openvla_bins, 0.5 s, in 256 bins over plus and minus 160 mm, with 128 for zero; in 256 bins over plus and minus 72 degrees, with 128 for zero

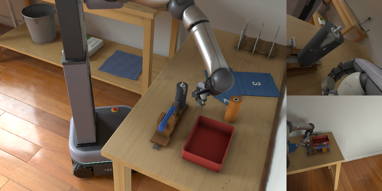R 214 23 1086, -4 75 66, -14 -66 74, 21, tips 12 21 104, 20 55 105, 5 55 105, -9 36 47. Base. Camera 773, 3 -75 -66

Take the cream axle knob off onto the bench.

128 141 139 128 128 128 20 128 128 128 128 128 128 128 128 128 128 128 128 128 128 128
